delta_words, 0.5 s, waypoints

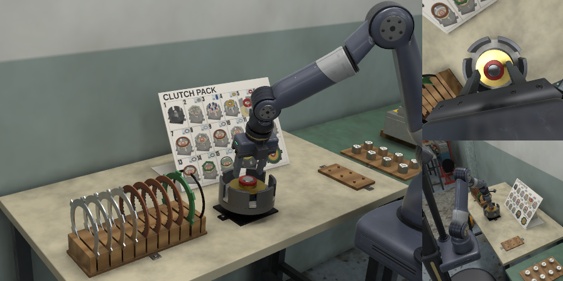R 129 629 1335, -11 96 26, 92 0 39, 60. Base. Camera 749, 2 38 93, 100 -5 0

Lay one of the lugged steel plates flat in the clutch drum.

R right 10 up 70 away 70 tipaway 7 ccw 6 tipleft 4 B500500500
